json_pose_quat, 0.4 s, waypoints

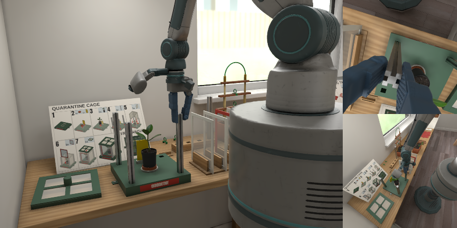R 347 302 243, 0 0 -100, -43 90 0, 19. Base. Camera -646 294 477, 98 3 -21, 2 -100 -3
{"arm": {"position": [0.347, 0.302, 0.243], "rotation": [0.000, 0.218, -0.976, -0.001], "gripper": 0.019}, "base": [0.000, 0.000, 0.000]}

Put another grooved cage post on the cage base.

{"arm": {"position": [0.346, 0.302, 0.234], "rotation": [-0.001, 0.218, -0.976, -0.001], "gripper": 0.000}}
